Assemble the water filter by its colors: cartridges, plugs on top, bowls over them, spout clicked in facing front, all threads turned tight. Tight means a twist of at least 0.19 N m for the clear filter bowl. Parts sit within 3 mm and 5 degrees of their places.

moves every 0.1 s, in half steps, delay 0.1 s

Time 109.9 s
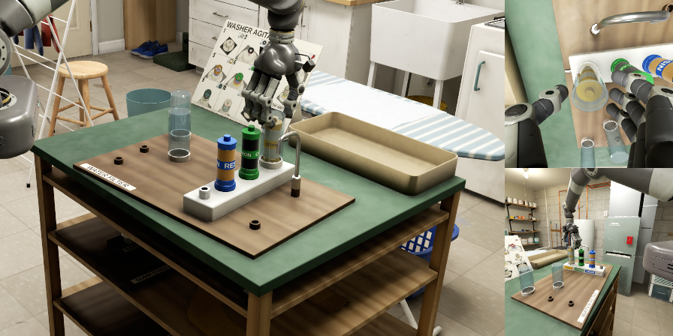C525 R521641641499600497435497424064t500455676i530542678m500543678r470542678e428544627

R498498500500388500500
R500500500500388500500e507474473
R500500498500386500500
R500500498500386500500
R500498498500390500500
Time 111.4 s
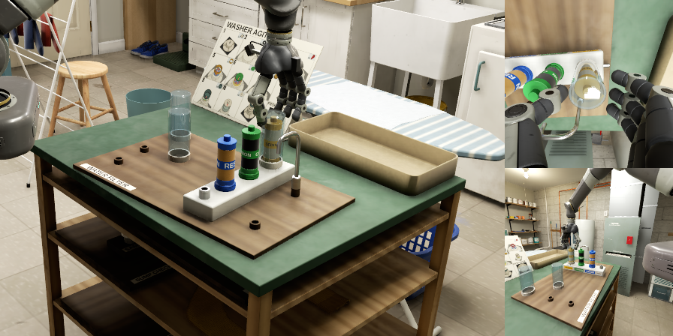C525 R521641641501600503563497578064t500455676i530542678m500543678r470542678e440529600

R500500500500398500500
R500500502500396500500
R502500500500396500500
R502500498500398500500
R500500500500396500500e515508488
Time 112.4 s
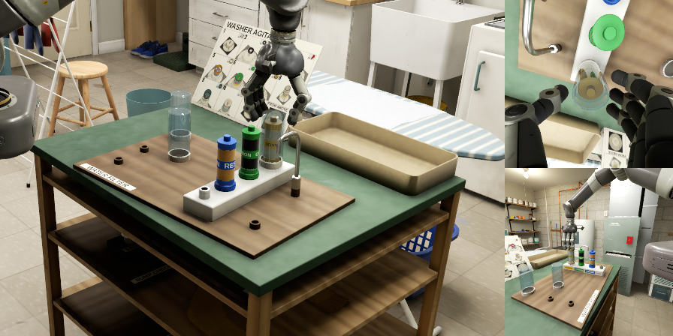C525 R521641641497600500407497536064t500455676i530542678m500543678r470542678e449533589

R500498500500486500500t500508498i500497499m500496499r500497499
R502500498t500512497i500496499m500494499r500497499
R502500498500500500500t500516495i500493498m500491498r500493498
R500500498500502500500t500514497m500490498
R500498498500514500500t500517496i500492499m500484498r500492499
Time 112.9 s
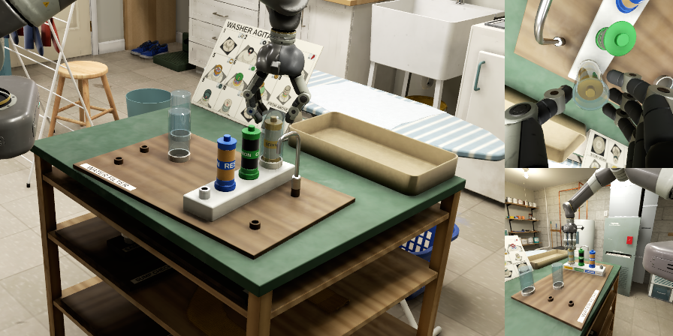C525 R521641641497600500402497522053t500465675i530532677m500541678r470533677e449533588

R502498498500532500500
R500498498500560500500i500494500m500482497r500495500
R497500496500586500500t500516496i500494499m500479496r500496500
R498500498500598500500t500517496
R498500498500604500500
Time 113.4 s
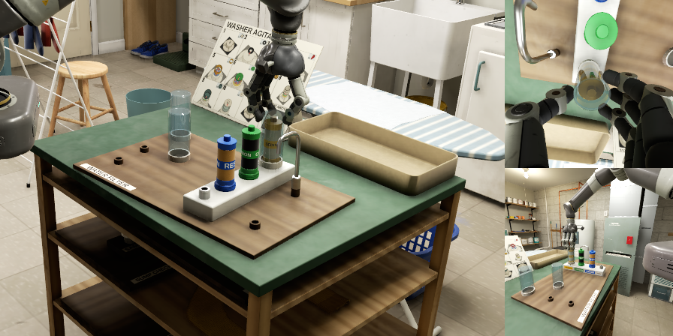C525 R521641641497600501427497568052t500466675i530529677m500541678r470527676e447532590

R498500498498606498500
R498500500498604498500
R498500500500606500500
R498500500500606500500
R500500502500604500500e476494533
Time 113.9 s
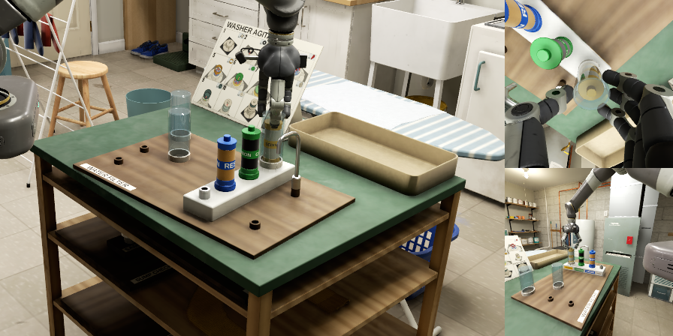C525 R520641640499600503519497598052t500465675i530528677m500541678r470526677e442529596

R500500502500604500500
R501500504500606500500
R501500504500606500500
R503500504500606498500
R503500504500606498500
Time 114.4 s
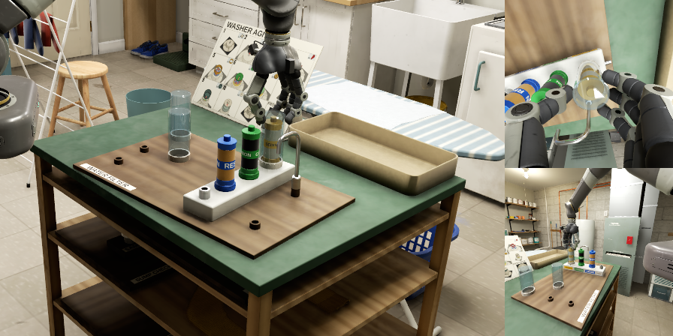C525 R519641641501600503589498546052t500465676i530528677m500540678r470526676e437529603

R504500503500604500500
R504500503500606500500
R506500503498610500500
R506500503498610500500
R506500501500610498500
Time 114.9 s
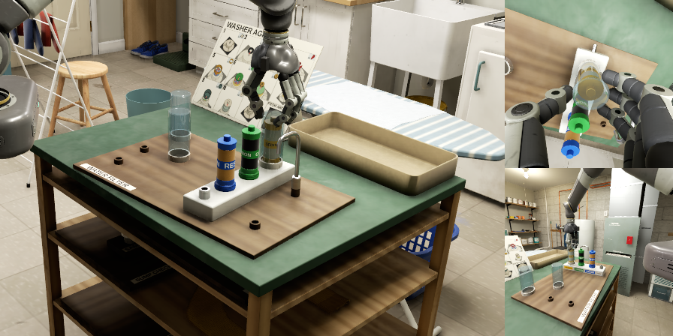C525 R519641642502600499580498440052t500465676i530527677m500540678r470526676e432533615

R508500501500610498500
R508500501500610500500e489534538
R508500499498612500500
R508500499498614498500
R508500497500616498500
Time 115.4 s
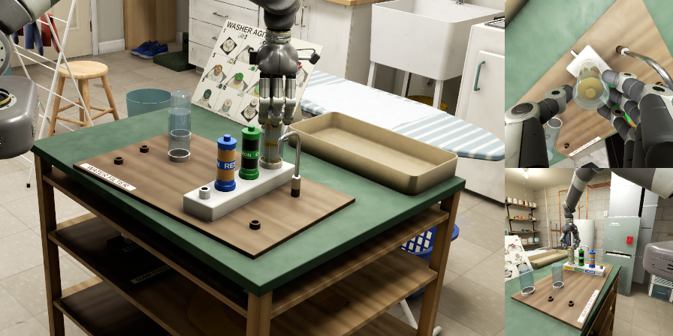C525 R520641642500600497497497400052t500465676i530527677m500540678r470526677e429539623

R507500495500616500500
R507500495500612500500
R505500495498608500500
R505500493498598500500
R503500496500584500500
